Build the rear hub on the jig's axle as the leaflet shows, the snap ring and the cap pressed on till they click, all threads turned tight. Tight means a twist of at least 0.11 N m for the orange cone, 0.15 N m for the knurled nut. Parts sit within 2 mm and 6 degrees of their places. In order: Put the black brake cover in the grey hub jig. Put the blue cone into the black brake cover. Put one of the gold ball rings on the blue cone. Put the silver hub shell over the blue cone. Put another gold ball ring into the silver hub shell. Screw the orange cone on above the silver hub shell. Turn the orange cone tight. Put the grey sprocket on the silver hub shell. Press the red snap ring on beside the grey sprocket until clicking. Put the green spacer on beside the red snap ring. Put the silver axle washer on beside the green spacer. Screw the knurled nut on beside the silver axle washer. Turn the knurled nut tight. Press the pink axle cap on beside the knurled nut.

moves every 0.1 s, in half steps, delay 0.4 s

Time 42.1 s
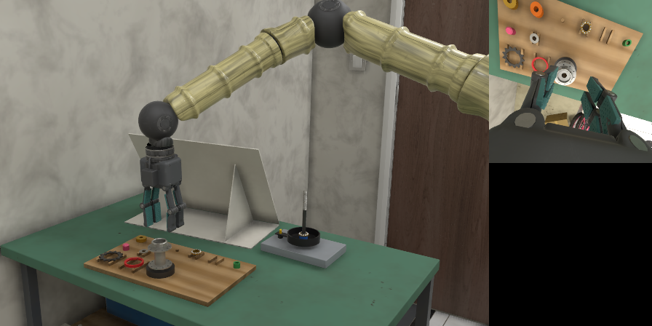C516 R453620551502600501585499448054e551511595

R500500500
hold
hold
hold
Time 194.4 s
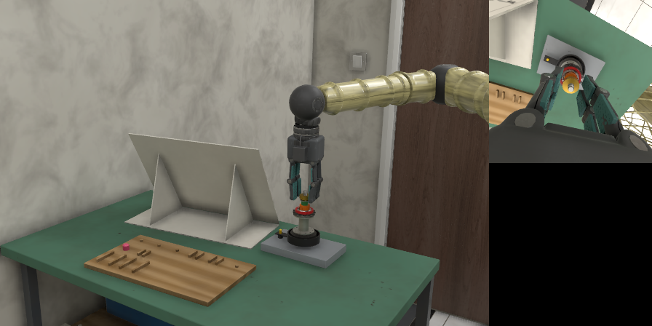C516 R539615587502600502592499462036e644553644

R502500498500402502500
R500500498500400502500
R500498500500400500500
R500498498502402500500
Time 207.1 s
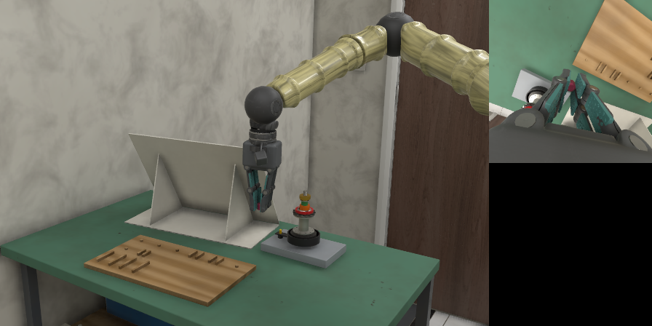C516 R513611564499600500407499537012e605519634

R559502558
R547506547
R532506533
R518504518
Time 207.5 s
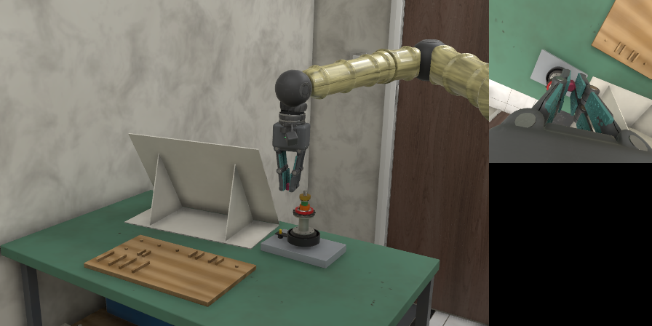C516 R530605578499600499407499537012e632539643

R509500507
R502500500502500500500
hold
R500500500
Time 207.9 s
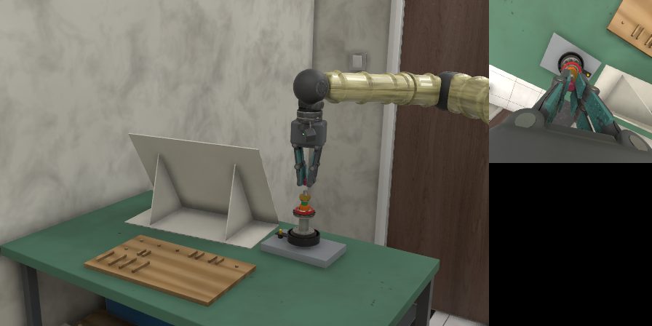C516 R540605588499600499407500537012e648558643

hold
hold
hold
hold
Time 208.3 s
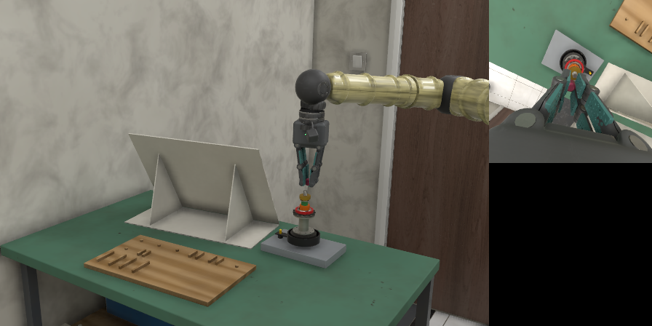C516 R542606589500600500407500537012e649560643

hold
hold
R495502492
R490506485
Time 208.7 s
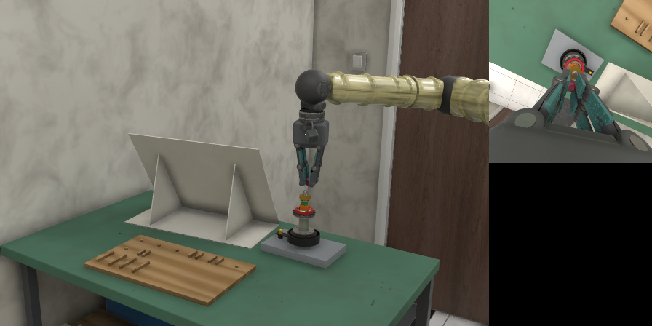C516 R542606590500600500407500537012e649560643

R488508483
R491510487
R495508492
R498506498
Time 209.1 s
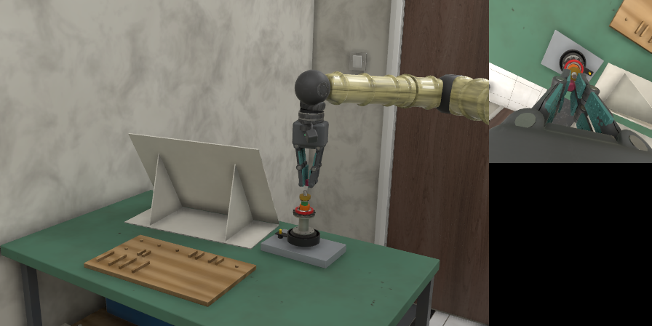C516 R541606589500600500407500537012e648559643

R500506500
R500508498
R500508498
R500506498
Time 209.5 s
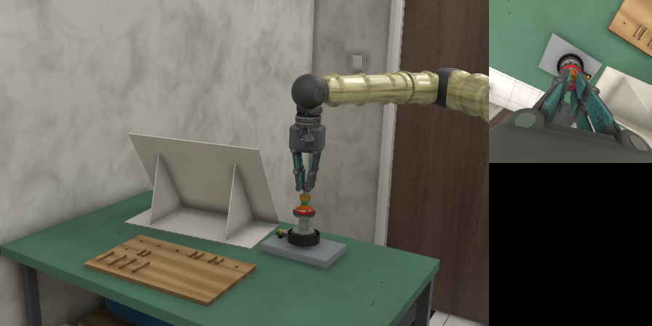C516 R539608587500600500407500537012e645555644

R500506498
R500504498
R500502498
hold
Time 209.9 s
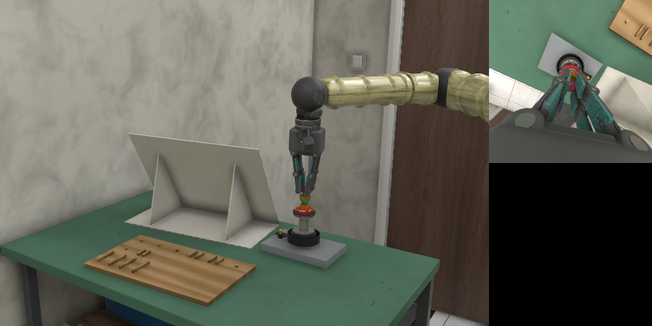C516 R539610587500600500407500537012e645555644

hold
R500502498500500500490
R500504498
R500508498
R500512498
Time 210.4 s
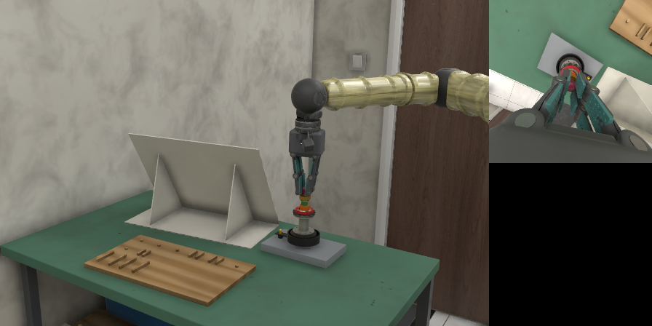C516 R539611587500600500407500537012e645555644

R500516498
R500520498
hold
hold
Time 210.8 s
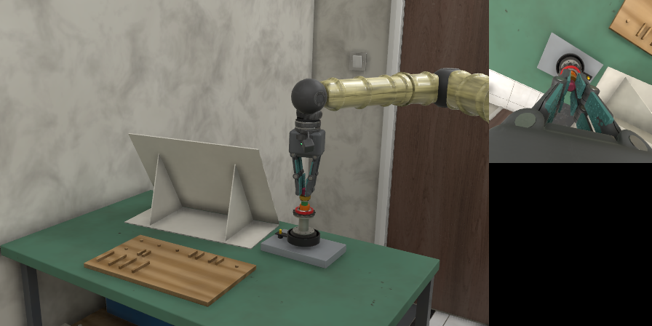C516 R539611587500600500407500537012e645555644

R500524498
R500526498
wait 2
R500520498
R500514498
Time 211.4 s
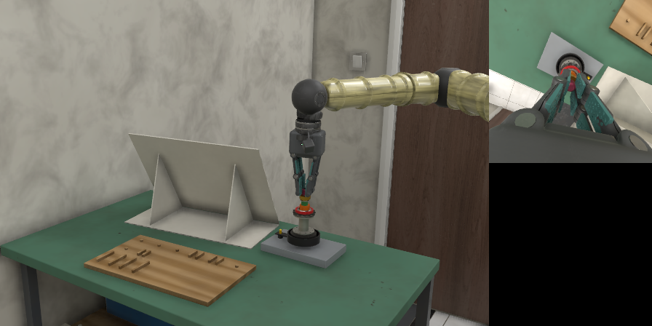C516 R540611587500600501407500537012e645555644

R500510498
R500504498
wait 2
R500500498
R500498498
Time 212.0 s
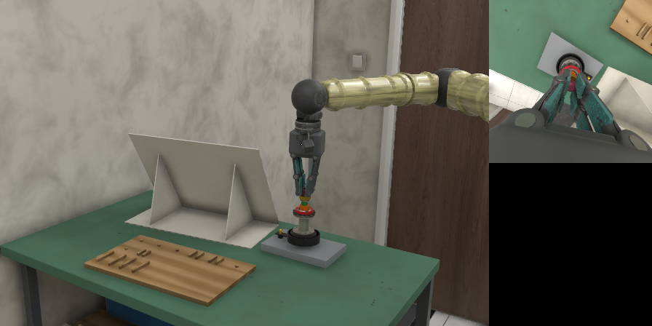C516 R540611587500600500407500537012e645555644

hold
hold
R500496498
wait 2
R500498498
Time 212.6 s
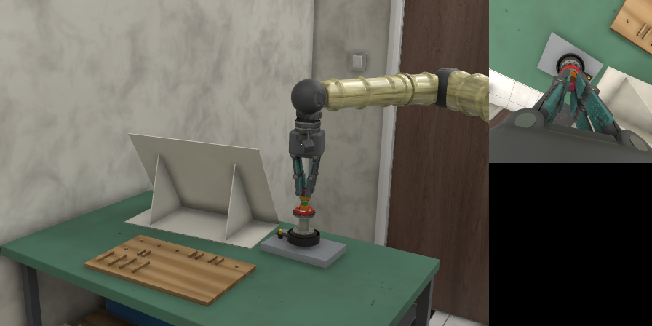C516 R540611587500600500407500537012e645555644

R500498498500500500500
hold
hold
hold
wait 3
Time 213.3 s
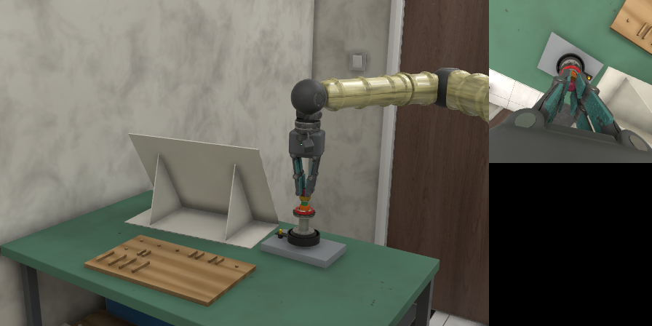C516 R540611587500600500407500537012e645555644

R500498498500500500514
hold
hold
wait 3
R500488498
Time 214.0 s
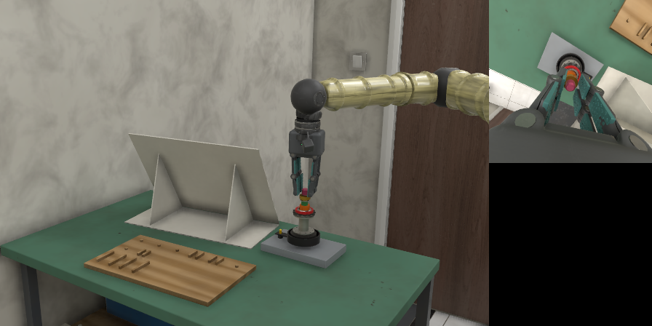C516 R539611587501600500407500537026e645555644

R502470498500500500534
R505450493
R511436487
R516432482
R518436482500500500500
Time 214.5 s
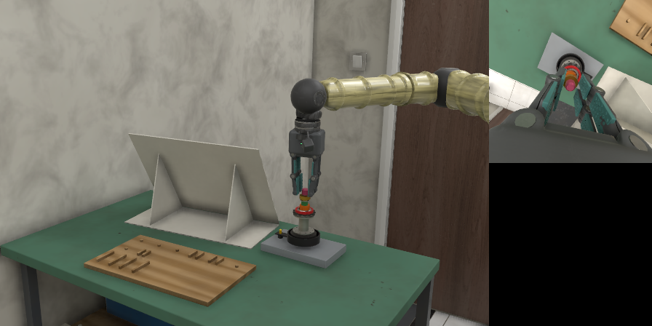C516 R539611587501600500407500537026e645555644

R514452484
R511470489
R505486493
hold
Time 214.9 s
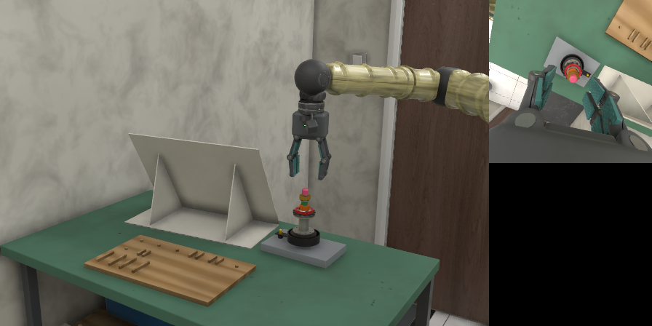C516 R541598585500600500407500537060e645554644

hold
hold
hold
hold
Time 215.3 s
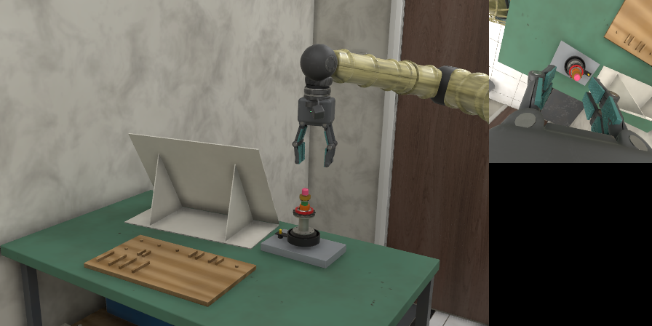C516 R544590582500600500407500537060e645554644

hold
hold
hold
hold
